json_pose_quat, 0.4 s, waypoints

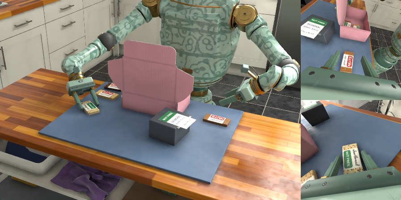R 680 -210 27, 39 72 -57, 88 -47 1, 61. L 504 314 121, 3 -81 -59, -100 -4 0, 64. Base. Camera 1737 668 774, -77 -43 -47, -49 87 1
{"right": {"position": [0.680, -0.210, 0.027], "rotation": [0.235, -0.760, -0.455, -0.399], "gripper": 0.061}, "left": {"position": [0.504, 0.314, 0.121], "rotation": [0.314, 0.644, -0.617, 0.325], "gripper": 0.064}, "base": [0.000, 0.000, 0.000]}

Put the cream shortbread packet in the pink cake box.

{"right": {"position": [0.680, -0.210, 0.026], "gripper": 0.055}}
